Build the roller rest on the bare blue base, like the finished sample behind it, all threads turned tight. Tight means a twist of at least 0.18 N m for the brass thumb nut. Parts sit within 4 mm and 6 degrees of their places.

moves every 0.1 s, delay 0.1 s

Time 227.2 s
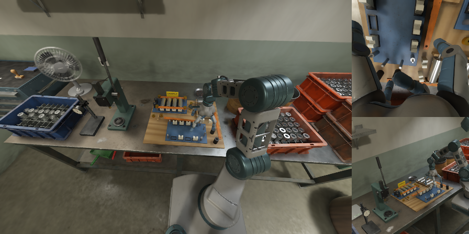C551 R545658374499600499564501577084t500374635i585500658m500476599r415500658e560554315 E504550

R519500540501465500500
R518506537501470499500
R515512531501476499500
R508511518501486500500
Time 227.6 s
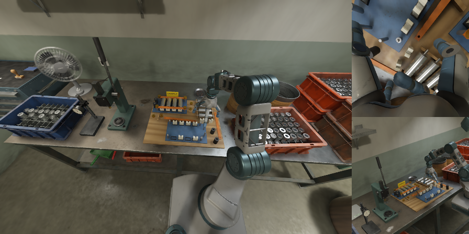C551 R553659390500600499519501598084t500374635i585500658m500476599r415500658e561560327 E504550

R502506506
hold
R499501499
R500501500
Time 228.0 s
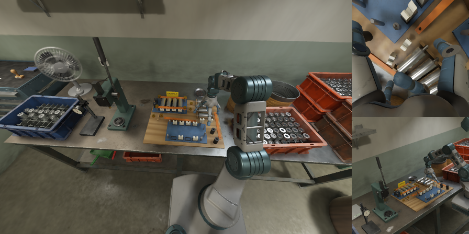C551 R555662394500600500507500600084t500374635i585500658m500476599r415500658e562563331 E504550

hold
hold
R500509500
R500518500500500499500
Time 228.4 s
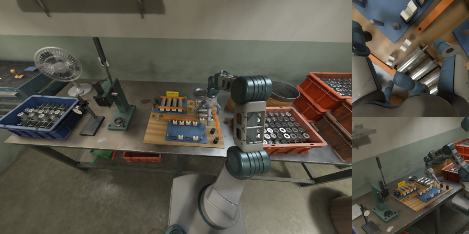C551 R555663394500600500507500600084t500374635i585500658m500476599r415500658e562563331 E504550

R500520500
R499515500
R500508500
R500503500
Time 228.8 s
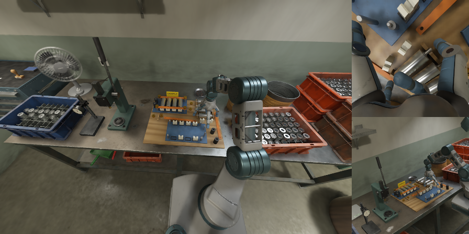C551 R555670394501600500507500600084t500374635i585500658m500476599r415500658e561566334 E504550

hold
hold
Ri494500500r505500500
Ri480500504r520500504
Ri480500504r520500504
